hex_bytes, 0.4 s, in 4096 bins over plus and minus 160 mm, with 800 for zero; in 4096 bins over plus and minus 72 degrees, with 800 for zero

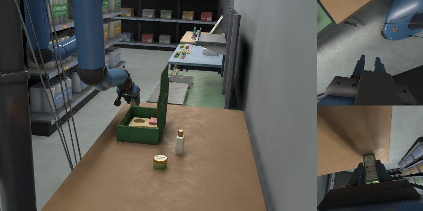R -98 527 1664, 22 71 67, -95 0 31, 37. L -301 453 1769, 2 100 -1, -74 0 -67, 31. Base. Camera 573, 1 31 95, 100 -4 0

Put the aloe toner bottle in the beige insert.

71F7955628307F0695A7A800800800800800800AB0800800800
